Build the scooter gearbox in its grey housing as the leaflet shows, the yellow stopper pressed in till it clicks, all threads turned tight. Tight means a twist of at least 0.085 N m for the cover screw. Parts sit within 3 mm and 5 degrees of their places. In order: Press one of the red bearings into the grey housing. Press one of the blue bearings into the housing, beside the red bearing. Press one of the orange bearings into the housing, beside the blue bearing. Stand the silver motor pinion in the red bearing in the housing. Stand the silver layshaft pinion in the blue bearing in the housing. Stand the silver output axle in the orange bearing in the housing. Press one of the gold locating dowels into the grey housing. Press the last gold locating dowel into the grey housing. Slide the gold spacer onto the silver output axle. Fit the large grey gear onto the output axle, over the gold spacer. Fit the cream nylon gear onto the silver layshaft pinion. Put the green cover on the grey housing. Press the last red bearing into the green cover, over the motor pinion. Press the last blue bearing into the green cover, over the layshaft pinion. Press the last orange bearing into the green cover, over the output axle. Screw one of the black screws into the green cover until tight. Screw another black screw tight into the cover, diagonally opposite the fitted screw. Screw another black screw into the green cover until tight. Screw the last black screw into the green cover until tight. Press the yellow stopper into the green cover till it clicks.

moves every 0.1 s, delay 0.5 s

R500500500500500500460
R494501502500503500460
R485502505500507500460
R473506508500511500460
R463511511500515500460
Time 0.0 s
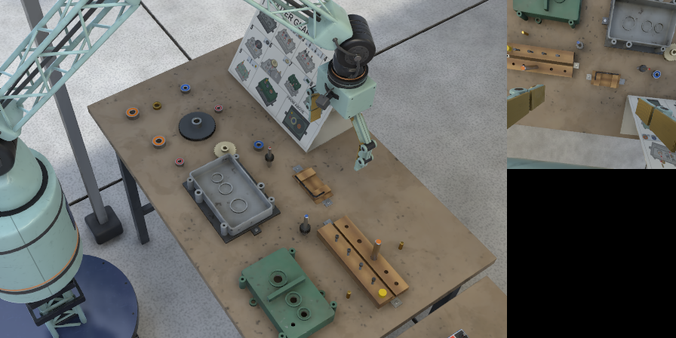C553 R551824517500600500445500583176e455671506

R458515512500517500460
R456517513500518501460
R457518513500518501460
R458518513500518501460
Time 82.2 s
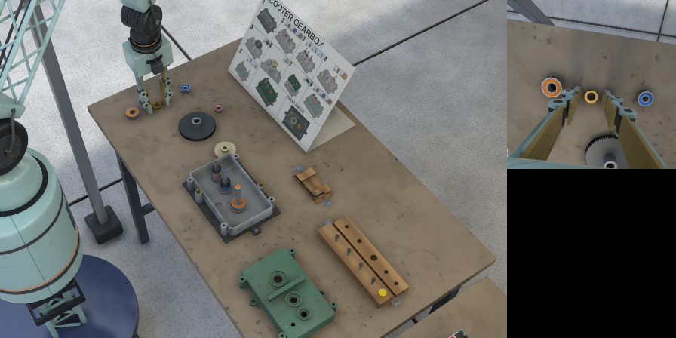C553 R423880604500600500583500555046e412678590

hold
R501488499
R503474496
R509463485
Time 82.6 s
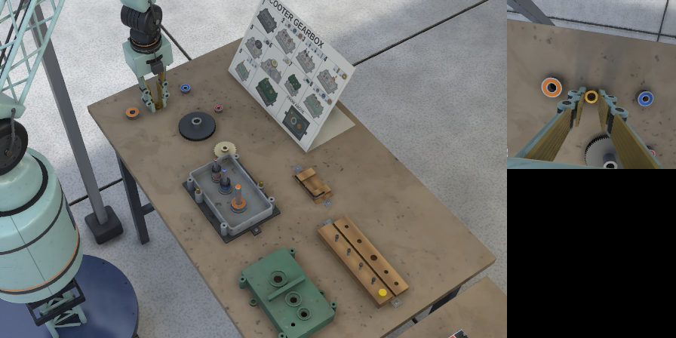C553 R423879604500600500583500555025e412678590

R517462475
R524469464
R529479457
R532487454
R532490452
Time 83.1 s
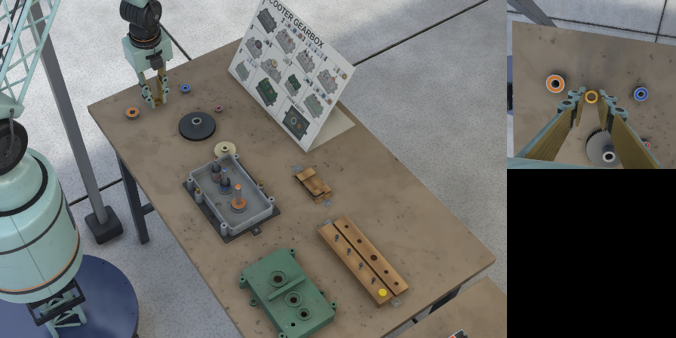C553 R424872603501600500583499555025e410674586

R531491452
R532491452
R532490452
R533491452
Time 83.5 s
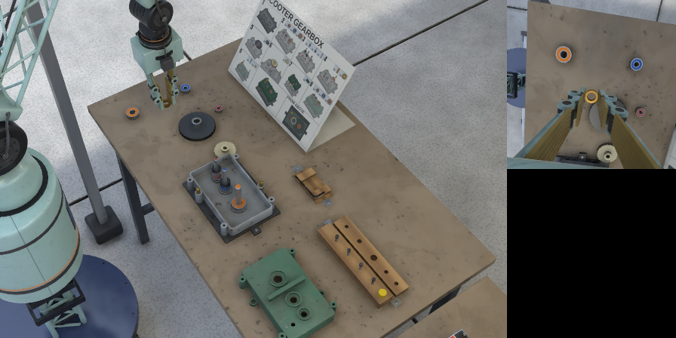C553 R434860587500600502583499555025e413662567

R532491453
R532491452
R532491452
R533491452
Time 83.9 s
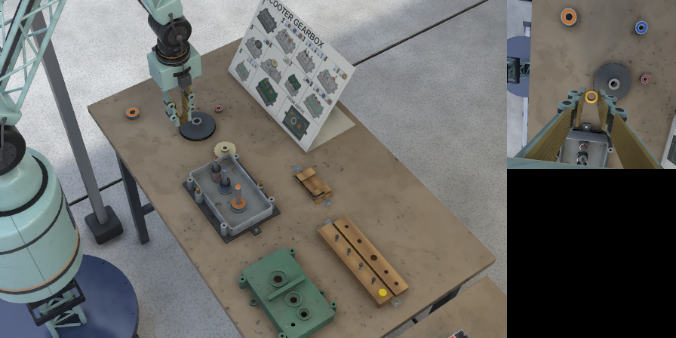C553 R446857570499600502583499555025e422658550

R532491452
R532491452
R532492452
R532492452
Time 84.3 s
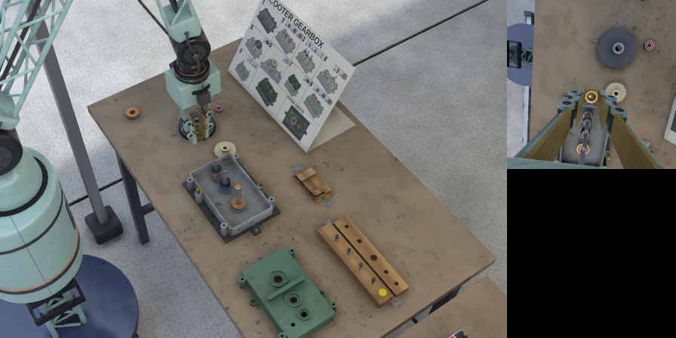C553 R461852547500600502583499555025e428656533

R530496455498500500500
R526501461
R518508474
R509510487
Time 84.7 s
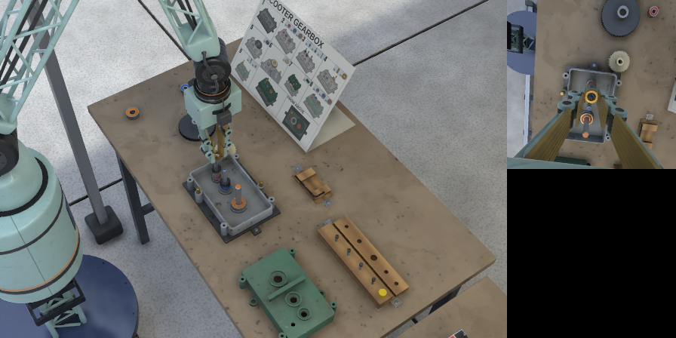C553 R475848528499600502583499555025e432654517

R504507495
hold
R500501500
hold
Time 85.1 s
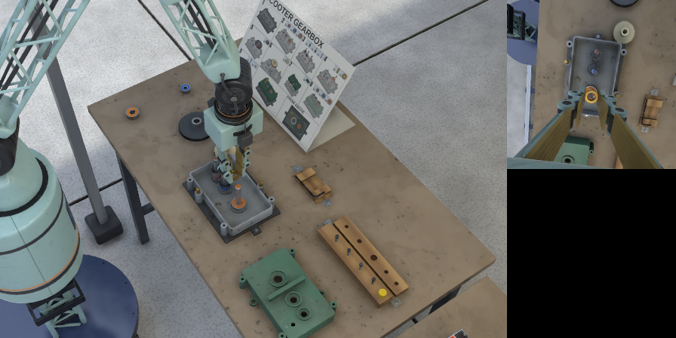C553 R486846512499600502583500555025e436656504

hold
hold
R500504500
R500508500
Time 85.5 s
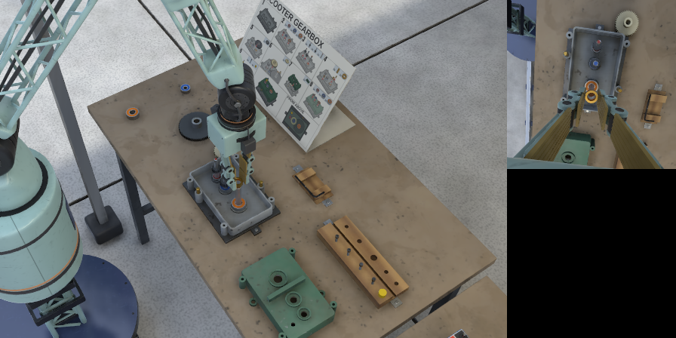C553 R488849508500600500583500555025e439658502

R500511500
R500511500
R501516500
R500523500
R500528500
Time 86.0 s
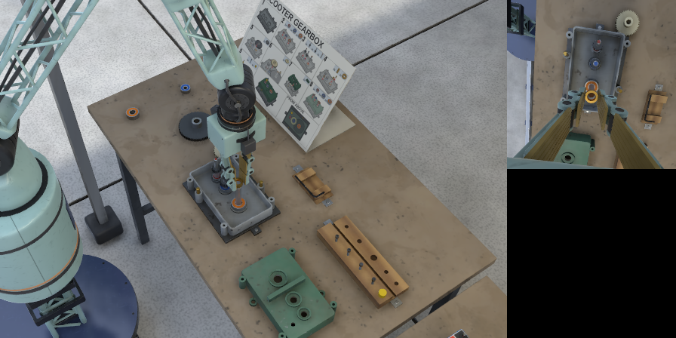C553 R488850508500600500583500555025e440658503

R500527500
R500526500
R499523500
R500516500
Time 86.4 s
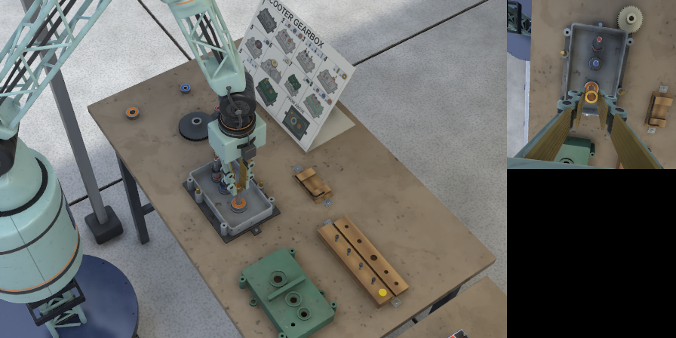C553 R488855508499600500583500555025e444661503

R500510500
hold
hold
R500501500500500500512
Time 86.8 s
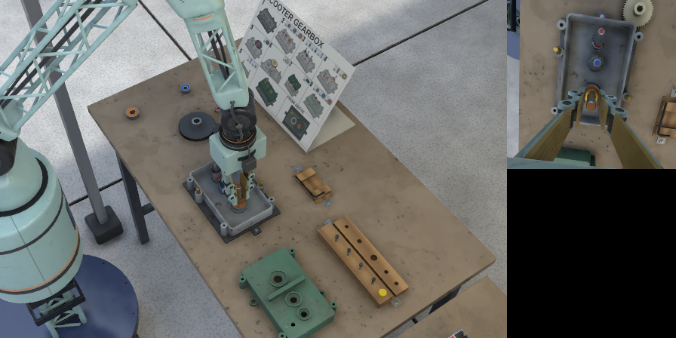C553 R488868508499600500583501555025e454670504

hold
hold
hold
R500499500
R500490500
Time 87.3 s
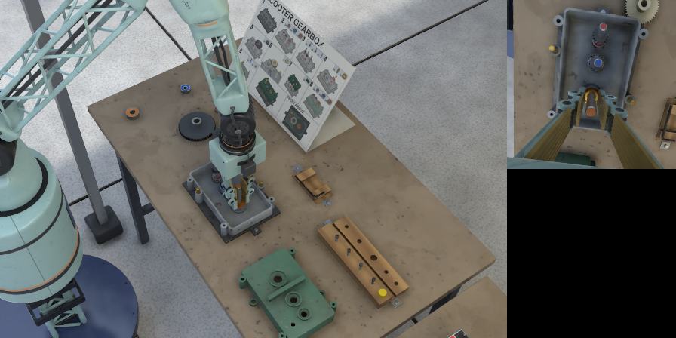C553 R488872508500600500583500555025e458673505

R499477500500500500513
R498462503
R496455509
R491459522
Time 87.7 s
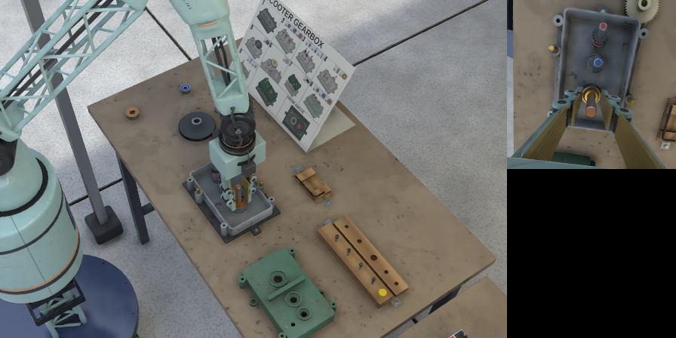C553 R488872508500600500583500555037e458673505

R485469534
R482484543
R480495547
R479503550
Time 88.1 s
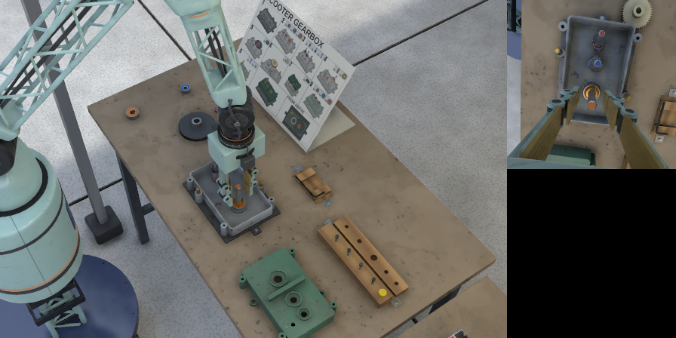C553 R488863508500600500583500555050e450666504

R478505550
R478505549
R478505550
R478504550
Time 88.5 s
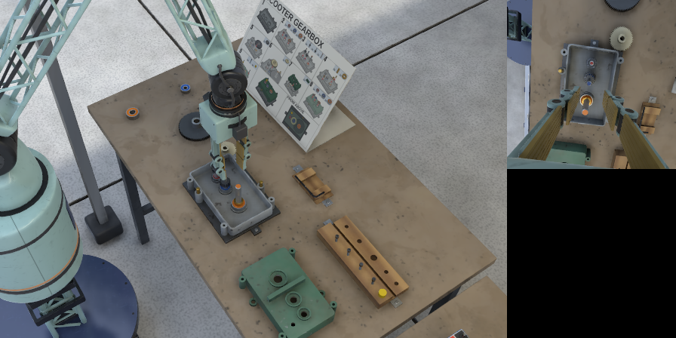C553 R483850519501600500583500555050e436656512

R478504549
R479506550
R478507550
R479513548
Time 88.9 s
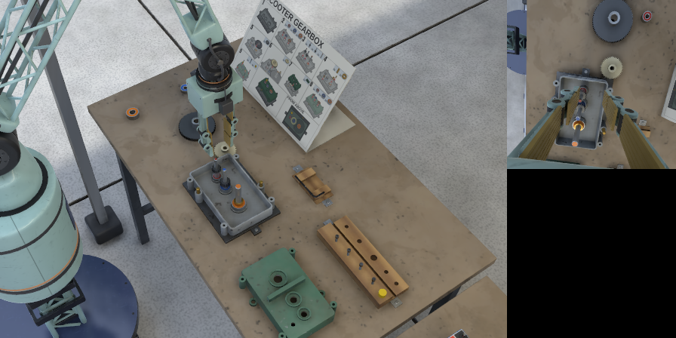C553 R473851542501600499583500555050e432657527

R480519543
R485528533
R490531522
R496526511
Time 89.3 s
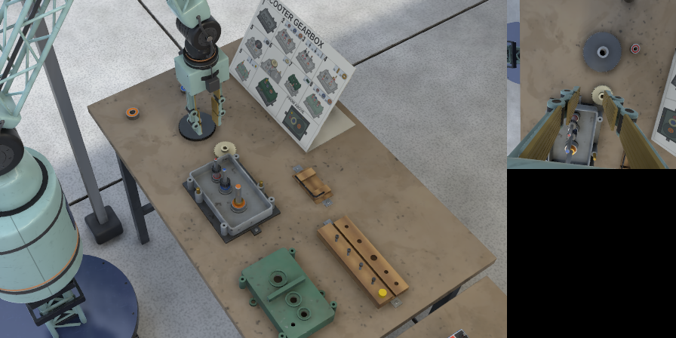C553 R464852562501600499583500555050e427658541

R499517504
R499508500
hold
hold
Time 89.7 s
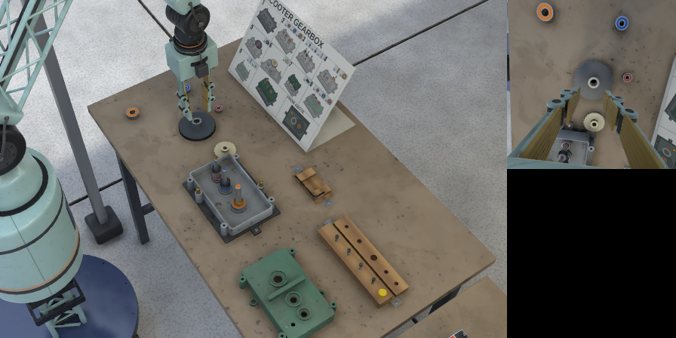C553 R456860580500600498583501555050e426664557

hold
R500507500
R500514500
R500518500
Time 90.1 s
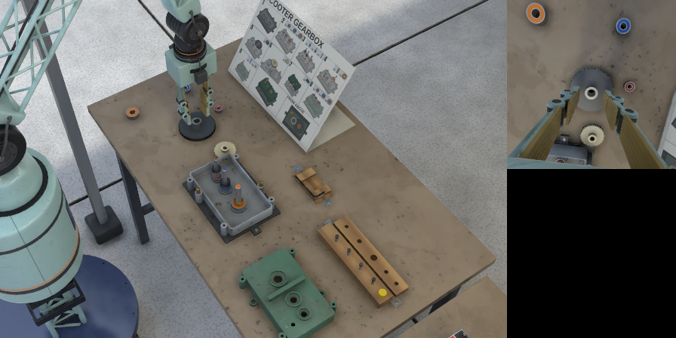C553 R455868583500600500583500555050e430670562

R500516500
R500511500
R500507500
hold
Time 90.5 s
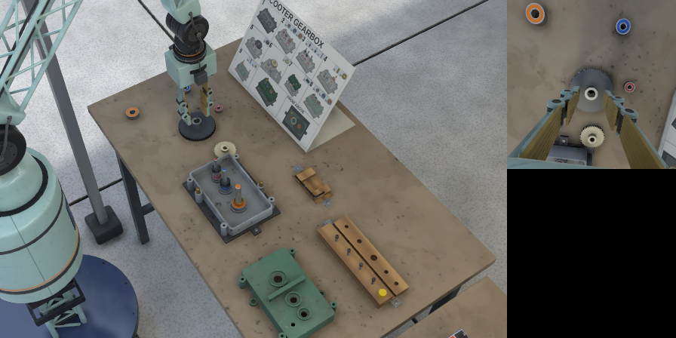C553 R455869583500600500583500555050e431671562

hold
hold
R500500500500500500460
R500500500500500500460
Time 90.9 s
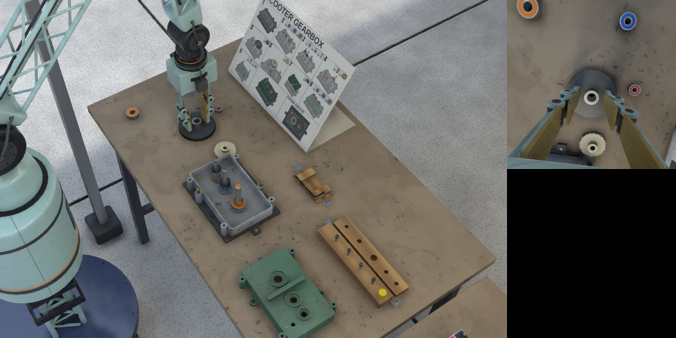C553 R455876583499600500583500555050e435676566

R500500500500500500460
R500500500500500500461
hold
hold
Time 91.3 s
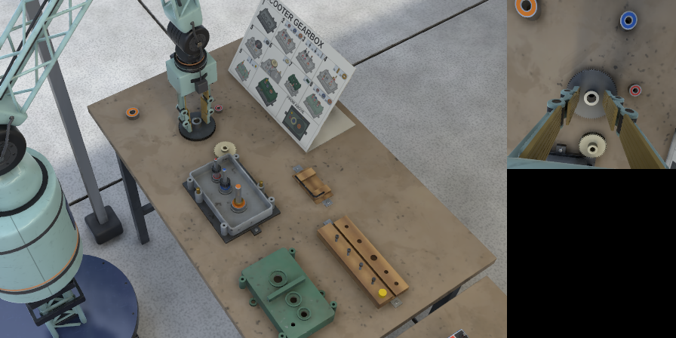C553 R455876583500600500583500555050e435677566

hold
hold
R500489500
R500475499
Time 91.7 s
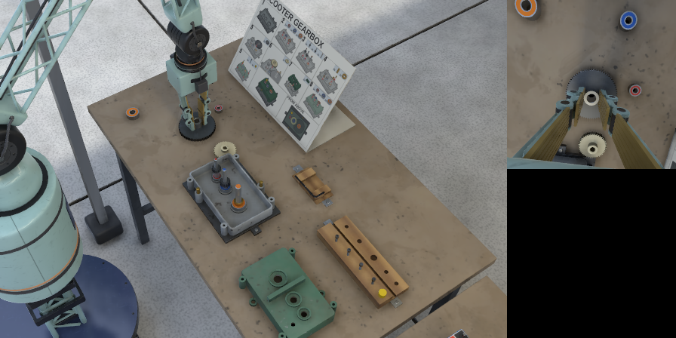C553 R455876583500600500583500555030e435677566

R503458494
R506448487
R511452474
R516462463
R521476456
R521484451499501500500
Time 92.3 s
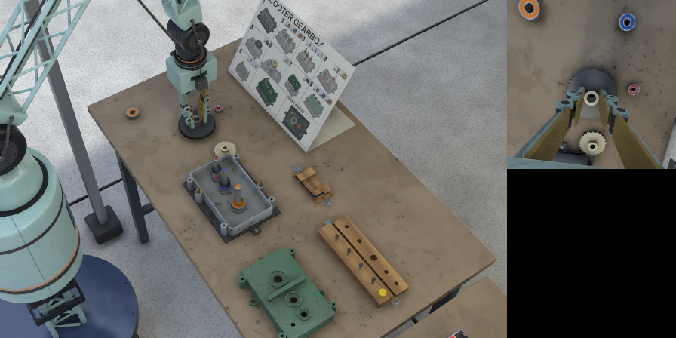C553 R455872583499600500583501555029e433673564

R522489450498501499500
R522489450
R522488450
R522489450
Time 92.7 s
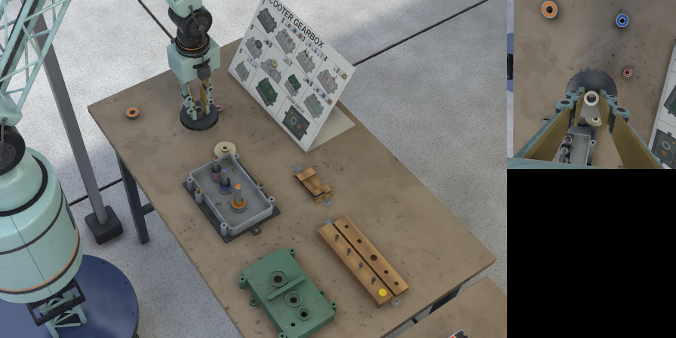C553 R460854573500600501583500556029e425659547

R522489450
R522489450
R522489449
R522490450
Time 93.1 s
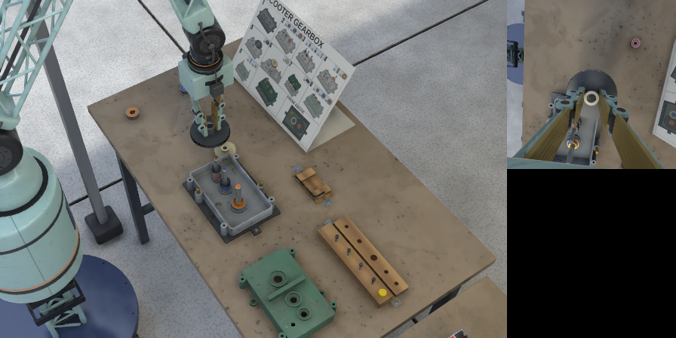C553 R469849552499600501584500555029e428655531

R520494454
R517499461
R512505474
R507506487
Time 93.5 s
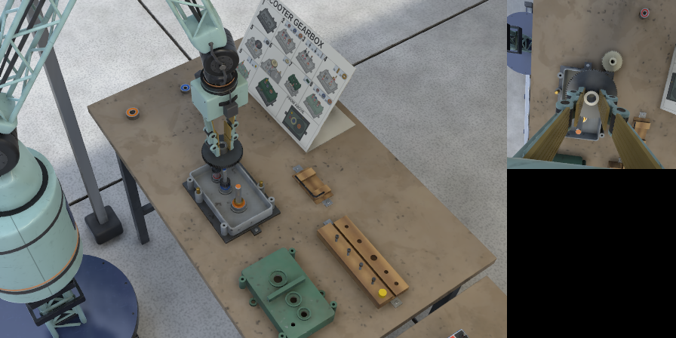C553 R478845531499600502583500555029e430654516

R503504496
hold
hold
hold
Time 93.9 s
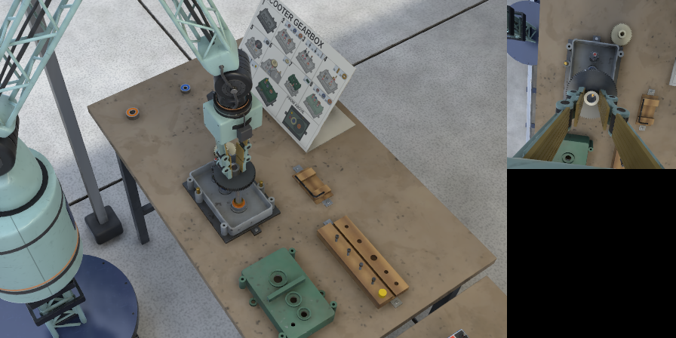C553 R486843511499600502584500555029e433654504

R500502500
R500507500
R500511500
R500511501
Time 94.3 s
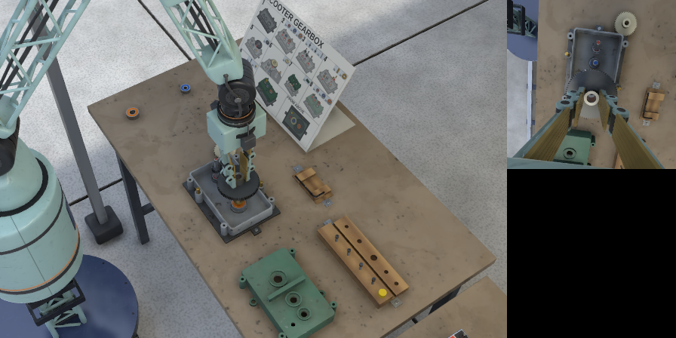C553 R488846508500600500584500555029e436656502

R499518500
R500525500
R500527500
R499524500
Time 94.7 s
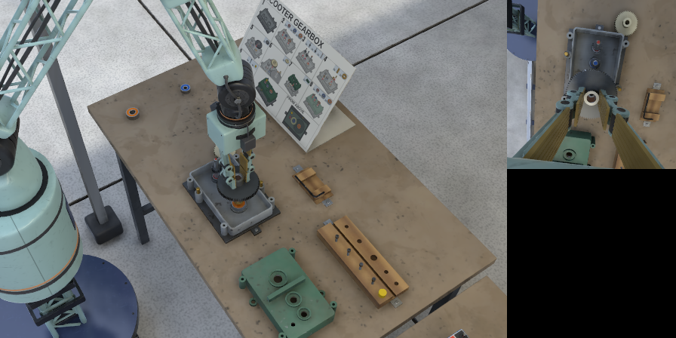C553 R488847508500600500584500555029e438657503

R499517500
R499509500
R499501500
hold
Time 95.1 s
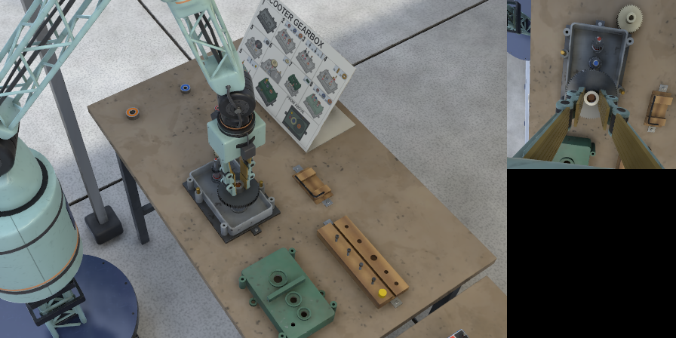C553 R488855508500600500584500555029e445662504

hold
R500501500500500500510
hold
hold
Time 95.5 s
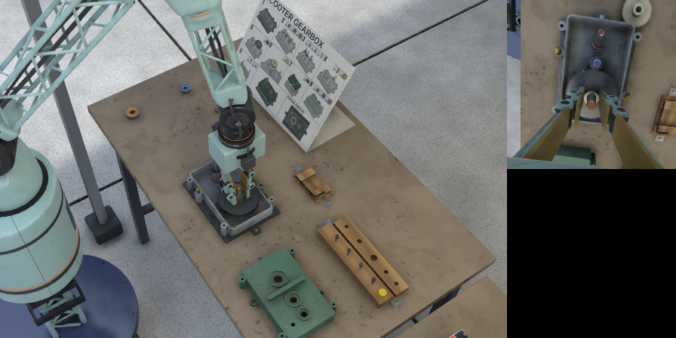C553 R488866508500600500584500555029e453669504

hold
R500495500
R500485500
R500470501
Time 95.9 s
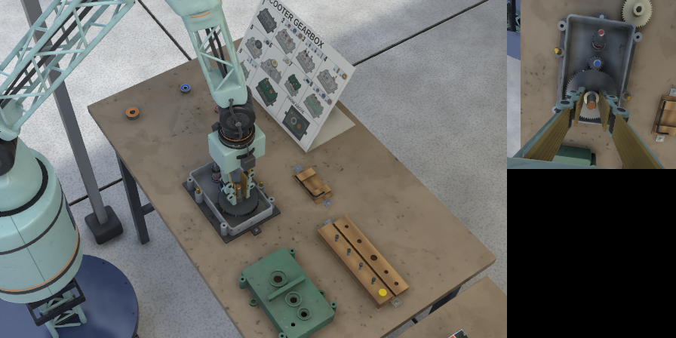C553 R488866508500600500584500555032e453669504

R500457502
R497458513500500500504
R493470530
R491486544500500501500
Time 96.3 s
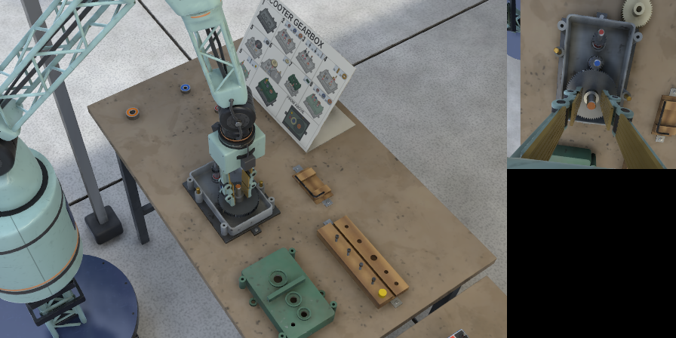C553 R488865508500600500584500555040e453668504

R489498550
R489505552
R489508553
R489509552
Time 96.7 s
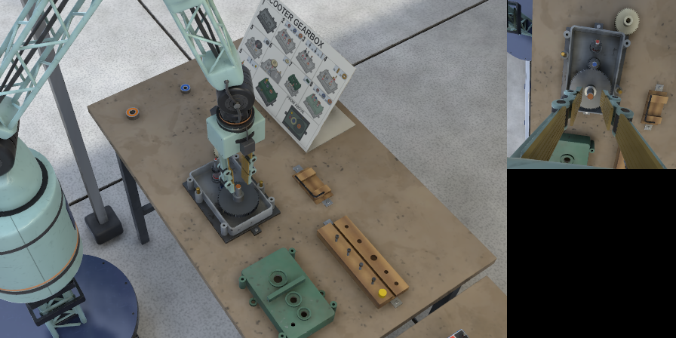C553 R488850510501600500584499555040e439658504

R489512551
R491522546
R492532539
R494539528
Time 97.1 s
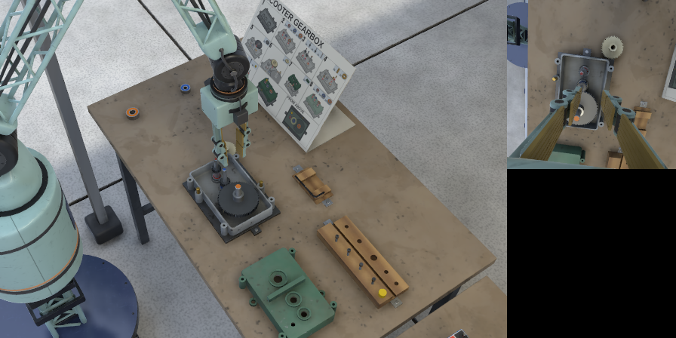C553 R483847530500600499584500555044e434656517

R496540516
R498534507
R499524502
R499513500
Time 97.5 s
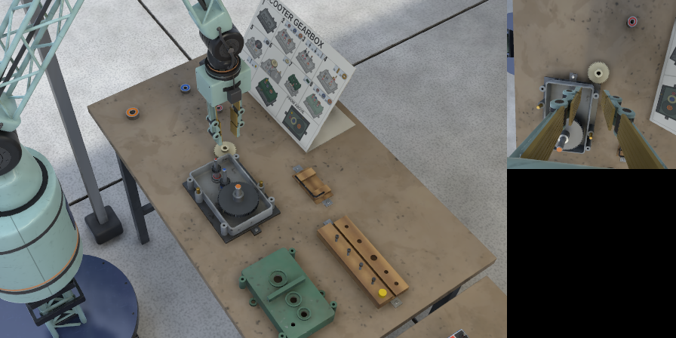C553 R479852551500600498584501555044e435660533

hold
hold
hold
R500506500
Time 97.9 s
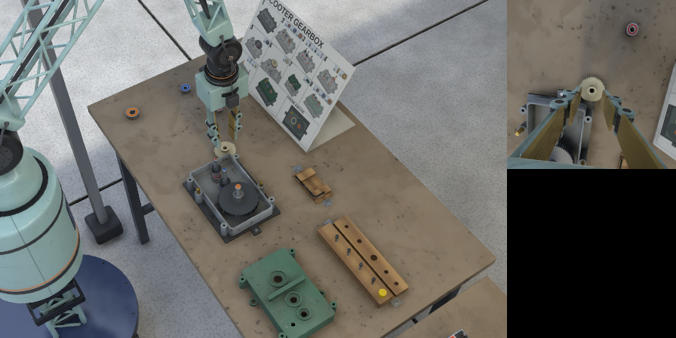C553 R477868559500600499584501555044e444671543

R500511500
R500513500
R500510500
R500506500
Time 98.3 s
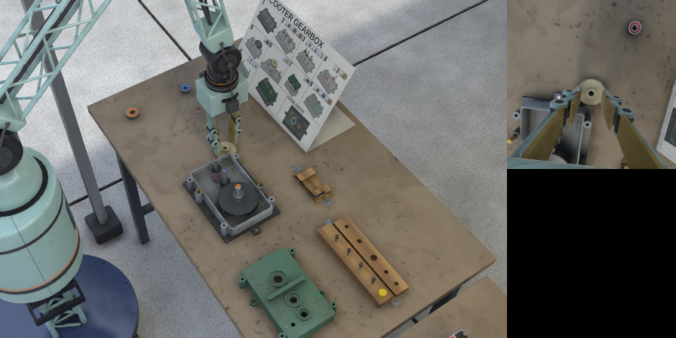C553 R477871559500600500584500555044e447674544

R500504500
hold
R500501500
hold
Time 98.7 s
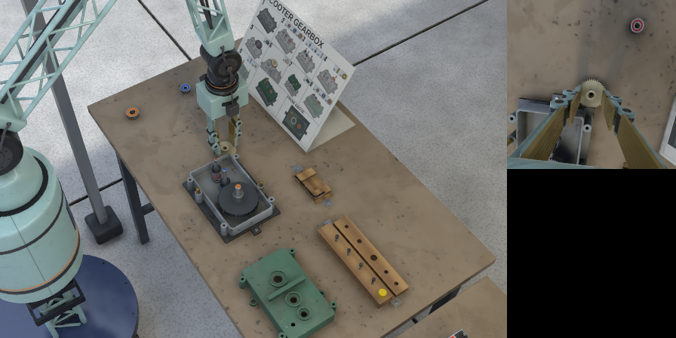C553 R477875559500600500584500555044e449676545

R500500500500500500460
R500500500500500500460
R500500500500500500460
R500500500500500500460
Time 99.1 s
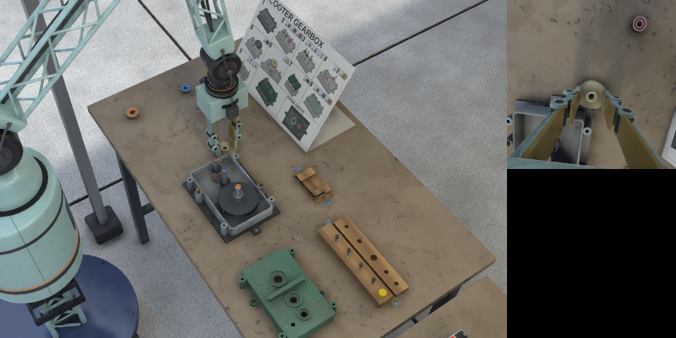C553 R477876559500600500584500555044e450678546

R500500500500500500469
hold
hold
hold
hold
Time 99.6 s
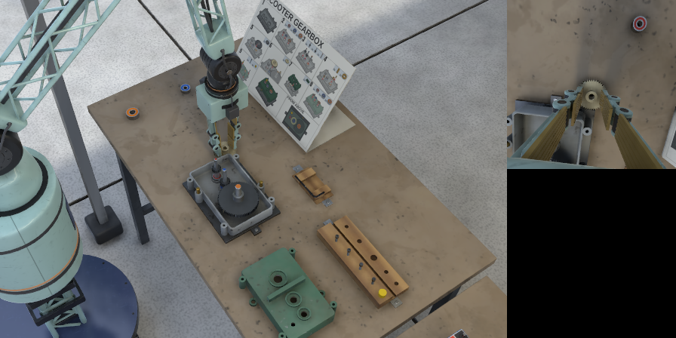C553 R477877559500600500584500555031e451678546

hold
R500489500
R500476500
R499460500
R500451499
R500447492
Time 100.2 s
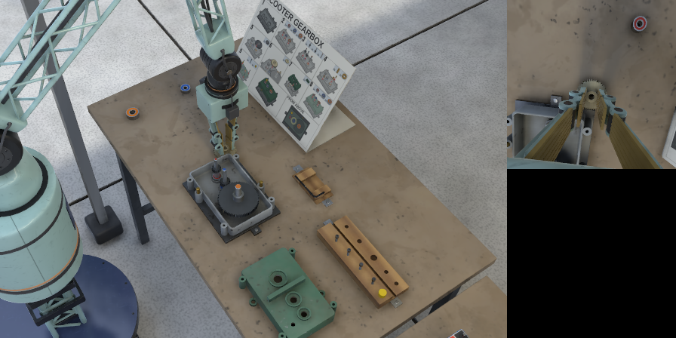C553 R477877559500600500584500555022e451678546

R501451484
R502463470
R502475458
R502489449
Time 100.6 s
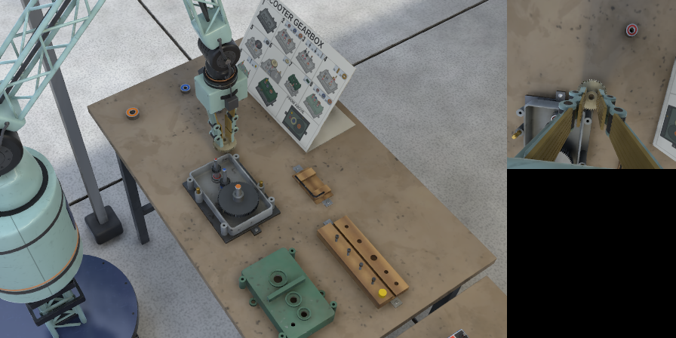C553 R477865559501600500584499555022e444671542

R502498447
R502504451
R501504458
R500506471
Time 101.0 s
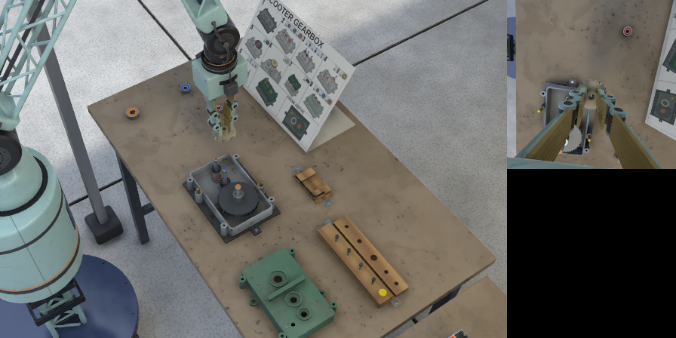C553 R477847552501600501583499555022e430657531

R500506483
R501504493
hold
hold
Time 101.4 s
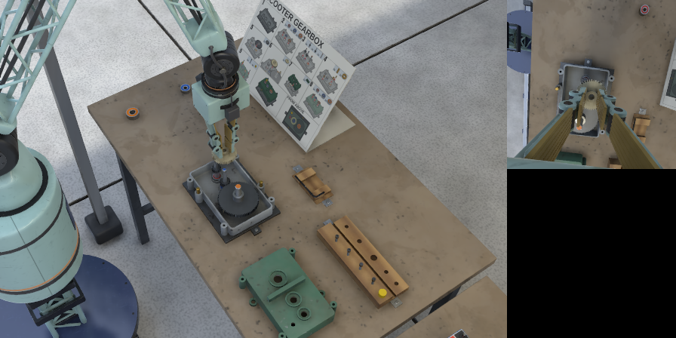C553 R478845529500600502584499555022e430653516

hold
R500505500
R500509500
R501511500
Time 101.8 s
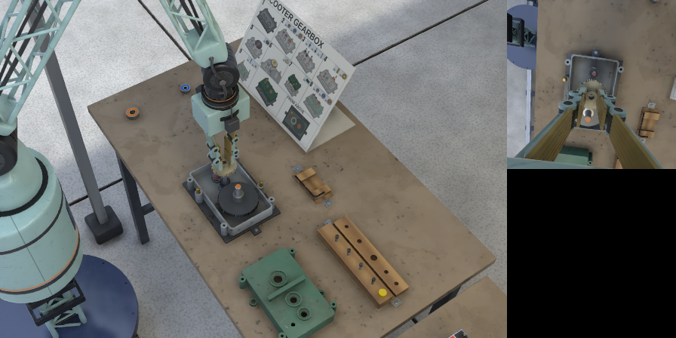C553 R478847522500600501584500555022e432654512

R500510500
R500515500
R500522500
R500525500
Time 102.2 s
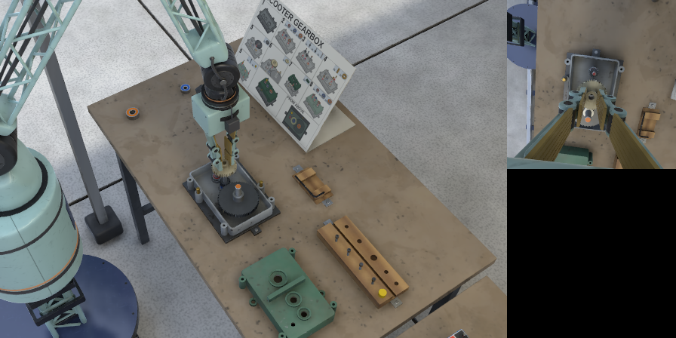C553 R478848522500600500584500555022e433655512

R500522500
R499516500
R499510500
hold
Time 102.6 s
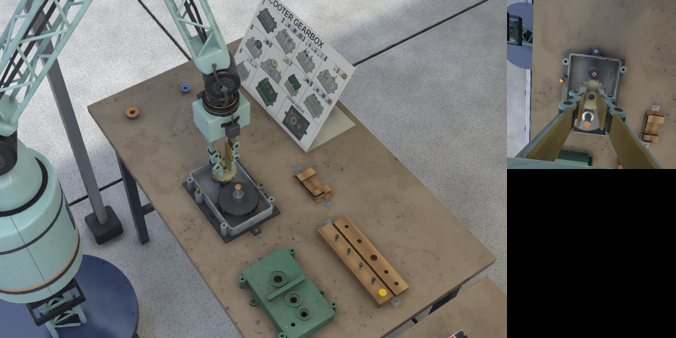C553 R479854522500600500584500555022e438658513

R500501500
hold
hold
R500501500500500500512
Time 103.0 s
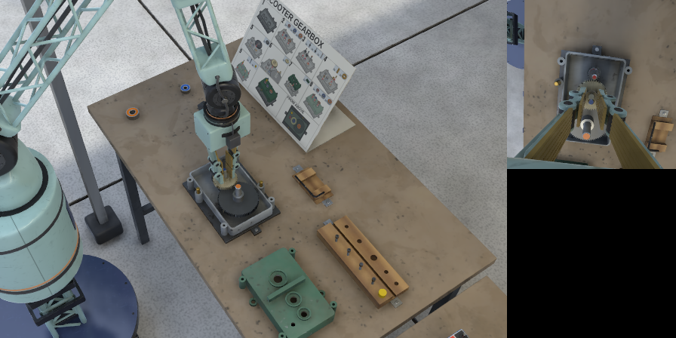C553 R479863522500600500584500555022e446664515

hold
hold
hold
hold
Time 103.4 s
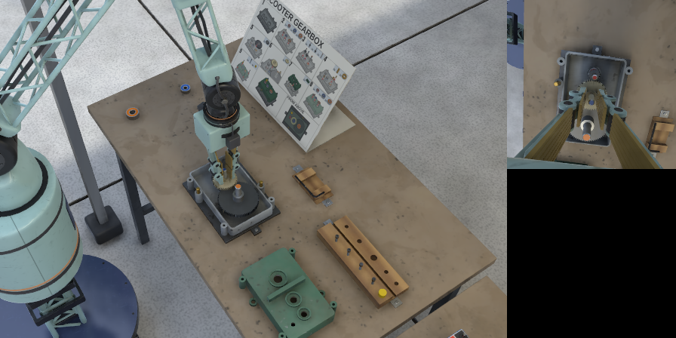C553 R478863522500600500584500555022e447665515

hold
R500494500
R500482500
R503471494500503500500
